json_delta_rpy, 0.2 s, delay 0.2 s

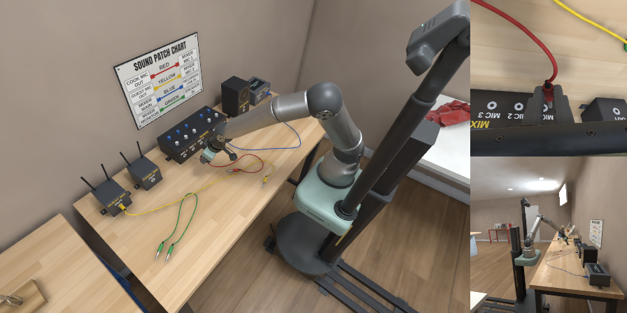R 514 342 86, 45 13 -89, -27 96 1, 13. Base. Camera -26 799 878, 42 -52 -74, -77 -63 1

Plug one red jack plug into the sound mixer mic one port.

{"arm": {"position": {"x": 18.5, "y": 3.2, "z": -15.9}, "rotation": {"roll": -0.2, "pitch": 0.1, "yaw": -5.4}, "grip": 0.00}}
